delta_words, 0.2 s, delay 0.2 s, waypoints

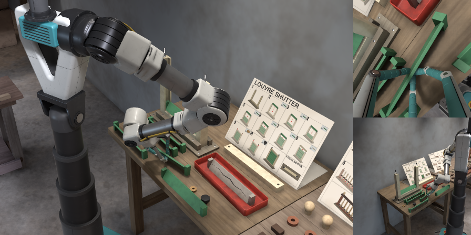R -41 1177 1443, 37 87 34, -63 50 -59, 2, tips 0 -10 199, 5 4 197, -4 4 198. Base. Camera 1206, 0 56 83, 100 0 0

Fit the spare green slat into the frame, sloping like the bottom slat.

R right 20 up 70 away 10 tipaway 2 cw 10 tipleft 6 open 3t500516494i490488494m511487494 B500500500
